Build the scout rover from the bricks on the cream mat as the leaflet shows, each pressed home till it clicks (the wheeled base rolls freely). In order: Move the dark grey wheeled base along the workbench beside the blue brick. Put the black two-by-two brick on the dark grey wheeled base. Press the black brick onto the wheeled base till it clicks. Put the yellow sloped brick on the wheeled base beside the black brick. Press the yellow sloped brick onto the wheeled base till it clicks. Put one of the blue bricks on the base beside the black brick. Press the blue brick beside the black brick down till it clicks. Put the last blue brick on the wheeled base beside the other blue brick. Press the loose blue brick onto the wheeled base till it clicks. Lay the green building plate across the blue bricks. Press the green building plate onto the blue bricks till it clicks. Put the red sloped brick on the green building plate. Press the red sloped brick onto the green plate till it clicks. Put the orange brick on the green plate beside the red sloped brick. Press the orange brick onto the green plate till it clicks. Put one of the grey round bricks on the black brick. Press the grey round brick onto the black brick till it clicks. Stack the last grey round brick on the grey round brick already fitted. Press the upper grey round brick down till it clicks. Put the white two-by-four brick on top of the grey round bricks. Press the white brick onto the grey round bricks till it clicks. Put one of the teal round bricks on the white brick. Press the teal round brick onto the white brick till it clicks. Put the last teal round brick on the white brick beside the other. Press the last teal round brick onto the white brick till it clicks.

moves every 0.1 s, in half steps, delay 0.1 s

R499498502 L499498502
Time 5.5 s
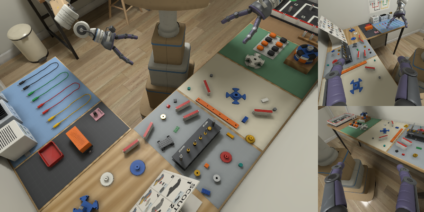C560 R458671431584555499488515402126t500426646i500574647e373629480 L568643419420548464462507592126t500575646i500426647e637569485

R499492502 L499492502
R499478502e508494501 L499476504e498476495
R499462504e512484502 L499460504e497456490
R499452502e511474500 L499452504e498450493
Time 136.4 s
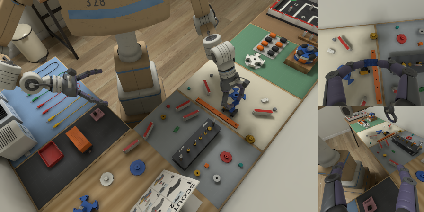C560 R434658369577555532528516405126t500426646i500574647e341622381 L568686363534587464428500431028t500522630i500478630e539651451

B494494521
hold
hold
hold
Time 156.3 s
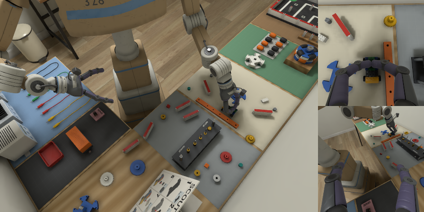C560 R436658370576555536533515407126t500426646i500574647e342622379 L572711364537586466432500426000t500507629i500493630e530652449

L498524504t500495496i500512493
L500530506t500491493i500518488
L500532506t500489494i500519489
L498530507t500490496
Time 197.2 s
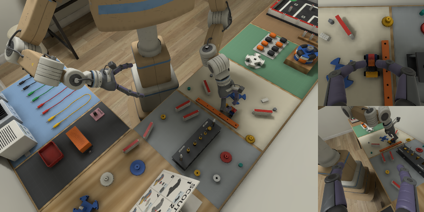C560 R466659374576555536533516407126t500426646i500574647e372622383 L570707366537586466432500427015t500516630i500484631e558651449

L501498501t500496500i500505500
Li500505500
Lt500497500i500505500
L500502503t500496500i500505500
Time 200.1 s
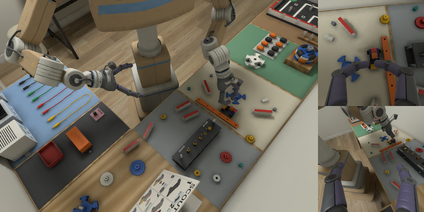C560 R466659374575555536533516407126t500426646i500574647e372622383 L567702377527587459417500445026t500522631i500480631e563652466

L483496584500554500500t500501499
L484498577500550500500e376498599
L488500569500544500500i500501500e355490547
L489502565501538499500t500499500e367488504
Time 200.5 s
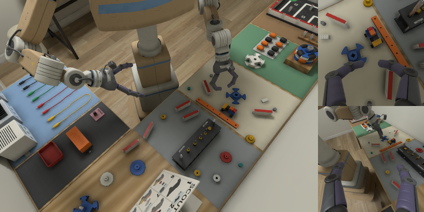C560 R466658374576555536533516407126t500426646i500574647e372622383 L563701394510587452402500480030t500523630i500477631e537652486

L488504558503534500500e424494480
L488504555503534500500t500499500e486502483
L488506566503540500500e553504516
L484512580504550502500e604496559
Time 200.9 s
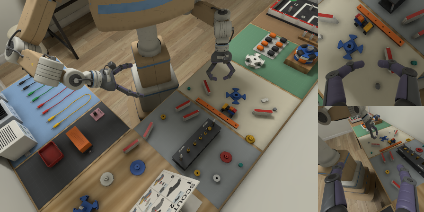C560 R466659374576555536533516407126t500426646i500574647e372622383 L560702405500588452400501502028t500522630i500478631e532651487

L483524579504554502500e609482573
L483536570503552503500e594474566
L490538545503540503500e571478541
L496534520501524501500e542490513
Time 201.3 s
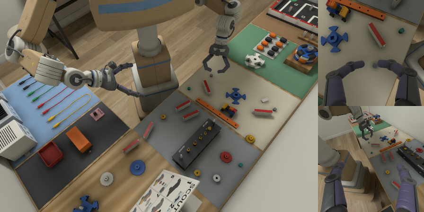C560 R466658375575555536533516407126t500426646i500574647e372622383 L555709421481589458409500541028t500522630i500478631e550647501

L500524506500512500500
hold
hold
L500498503
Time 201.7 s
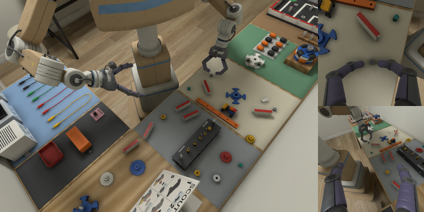C560 R466658374575555536533516407126t500426646i500574647e372622383 L555712421479589459411500546028t500522630i500478631e552646501

hold
L499504501
L499510501
L499516501501502499500
L499522501
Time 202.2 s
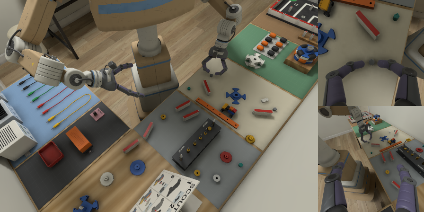C560 R466659374575555536533516407126t500426646i500574647e372622383 L555715421479589460411500546028t500522630i500478631e551647501

L501520501500500500500
L500516503
L499510501
hold
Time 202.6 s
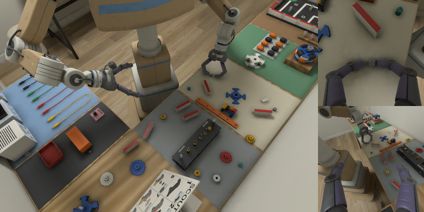C560 R466658374575555536533516407126t500426646i500574647e372622383 L555718421479589460411500546028t500522630i500478630e549647500

hold
Lt500496500i500505500
hold
hold
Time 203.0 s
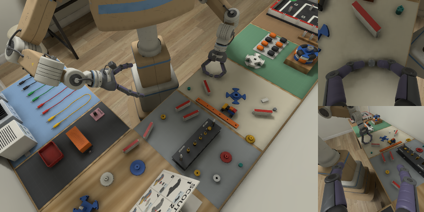C560 R466659374575555536533516407126t500426646i500574647e372622383 L555718421479589460411500546021t500519630i500481630e549647500

Lt500497500i500504500
Li500504501
Lt500497501i500504501
Lt500497501i500504501
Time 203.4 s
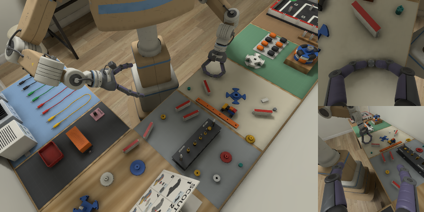C560 R466659374575555536533516407126t500426646i500574647e372622383 L555718421479589460411500546014t500516630i500485631e549647500

Lt500497500i500505500
Lt500501500i500501500
Lt500499498i500505497
Lt500495497i500509495
L500500503t500493497i500511494
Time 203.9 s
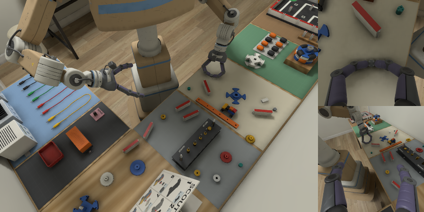C560 R466659374575555536533516407126t500426646i500574647e372622383 L555719421479589460411500546011t500515629i500488629e549647500

Lt500495498i500507496
Lt500495498i500508497
hold
Lt500497499i500505498
Lt500496498i500507497
L501494501t500494498i500508496
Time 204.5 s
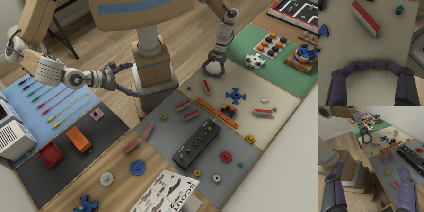C560 R466659374575555536533516407126t500426646i500574647e372622383 L555718421479589460411500546011t500515629i500488630e549647500

L501480501500498500500t500494497i500510495
L500462497500492500500t500495498i500508496
L502446487500474500500t500498499i500504498
L505440470500458500500
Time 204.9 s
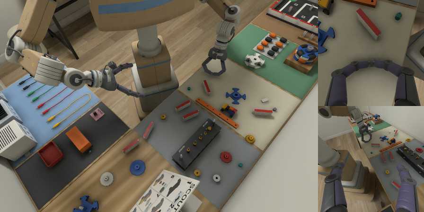C560 R466658374575555536533516407126t500426646i500574647e372622383 L556710419485589458406500534011t500515629i500487630e549647501

L509446445500450500500t500497499i500505498
L511462427499448501500
L514478424499450501500t500497499i500504498
L515488426500452500500i500505497e477510467
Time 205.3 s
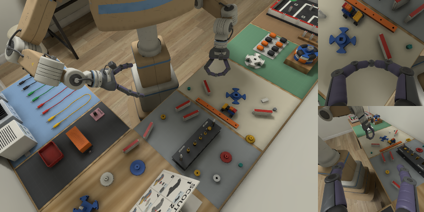C560 R466659374575555536533516407126t500426646i500574647e372622383 L558703405499589455400499501012t500515630i500487630e541651491

L514492430500456500500t500496498i500507497e545506480
L514496435500456500500t500495497i500508496e602504471
L517500436500456497500t500494497i500510495e621502442
L518502428500450497500t500493496i500511494e611498402
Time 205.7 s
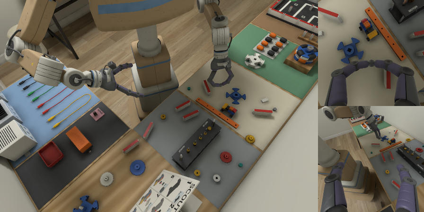C560 R466659374576555536533515407126t500426646i500574647e372622383 L561702389514589457405499468011t500515629i500488630e556652482

L521504420501446499500e581492376
L520506421500448500500t500492496e537490378
L515508428499452499500i500512494e503490391
L507512455499468499500
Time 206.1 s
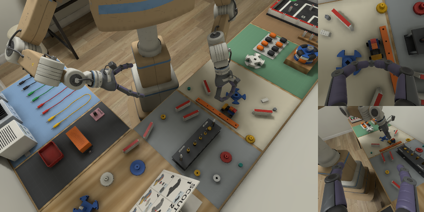C560 R466659374575555536533516407126t500426646i500574647e372622383 L567705371531589467427500432010t500515629i500488630e566650457

L505516476500482500500
L500512492t500494497i500510495
Lt500496499i500507497
Lt500497499i500505498
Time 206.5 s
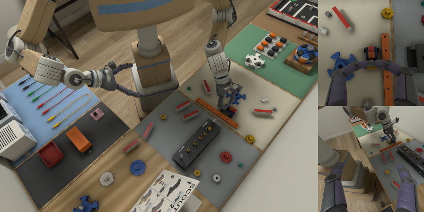C560 R466659374576555536533516407126t500426646i500574647e372622383 L567707369532590469431500428011t500515630i500488630e564650452

hold
hold
L501504501499498499500
L501512501
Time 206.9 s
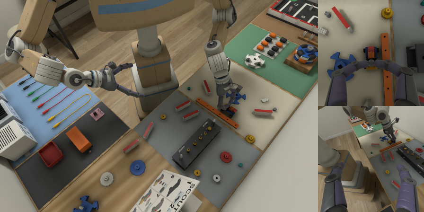C560 R466659374575555536533516407126t500426646i500574647e372622383 L567708369533589469431500428011t500515630i500487631e564650452

L501514501
L500512503
L500508503
hold
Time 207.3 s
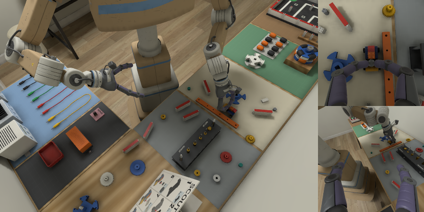C560 R466659374575555536533516407126t500426646i500574647e372622383 L567711369533589469431500428011t500515630i500487631e563651452

hold
hold
L501496501
L503496500
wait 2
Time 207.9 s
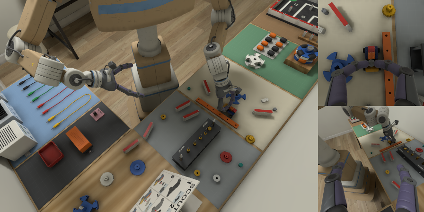C560 R466659374575555536533516407126t500426646i500574647e372622383 L567711369533589469431500428011t500515630i500487631e562651452

L500500503
hold
L500502503
L501502501
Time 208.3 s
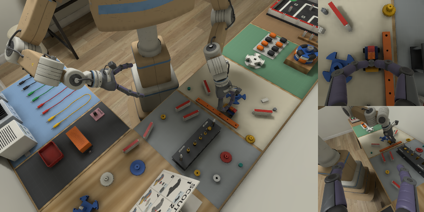C560 R466659374575555536533516407126t500426646i500574647e372622383 L567712369533589469431500428011t500515630i500487631e562651452

L500500500
Lt500496498i500506497
L497500500t500495498i500508496
Lt500495497i500509495
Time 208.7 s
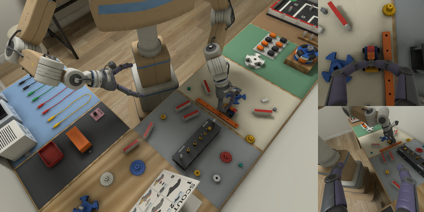C560 R466659374575555536533516407126t500426646i500574647e372622383 L567712369533589469431500428011t500514630i500487630e562651452

L497498500t500494497i500510495
Li500512494
Lt500493496i500513493
Lt500494497i500511494
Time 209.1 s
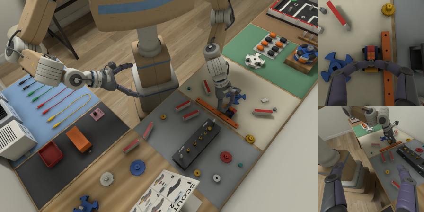C560 R466659374575555536533516407126t500426646i500574647e372622383 L567712368533589469431500428010t500514629i500487630e562651451

Lt500493496i500512493
Lt500495498i500509496
Lt500497499i500506498
L501496501t500499500i500501500
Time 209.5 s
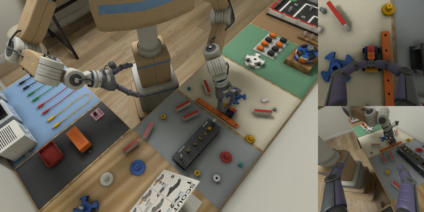C560 R466659374576555536533516407126t500426646i500574647e372622383 L567712368533589469431500428011t500514630i500487630e562651451

L503496503t500502500i500498500
Lt500504500i500496500
L500492503
L500478503
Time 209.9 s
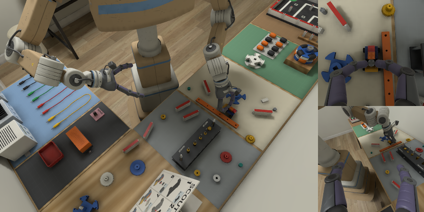C560 R466659374576555536533516407126t500426646i500574647e372622383 L567711368533589469431500428018t500518630i500484631e562651451

L501474501i500498500
L500484503
hold
hold
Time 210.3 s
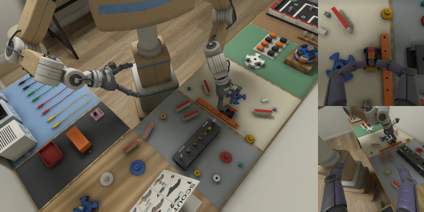C560 R466659374575555536533516407126t500426646i500574647e372622383 L567708369533589469431500428020t500519630i500482631e564650451

L503498500t500496500i500504500
L504498499t500494500i500505500
Li500505500
L501498501499500501500t500497500i500505500
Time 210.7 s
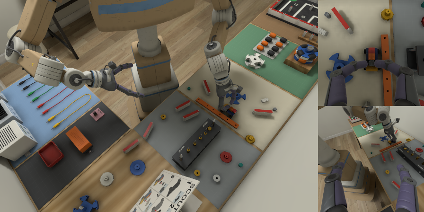C560 R466659374575555536533516407126t500426646i500574647e372622383 L567708368533589469431500428010t500513630i500487631e563650451

Lt500497500i500505500
Lt500497500i500505500
L499502501t500497500i500505500
L499508501t500496500i500505500
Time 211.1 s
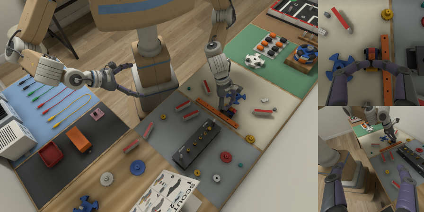C560 R466659374575555536533516407126t500426646i500574647e372622383 L567708368532589468431499428002t500510630i500492631e563650451

L501510501t500496500i500504500
L501510501t500496500
L500516503t500499499i500504498
L500520503t500495496i500511493
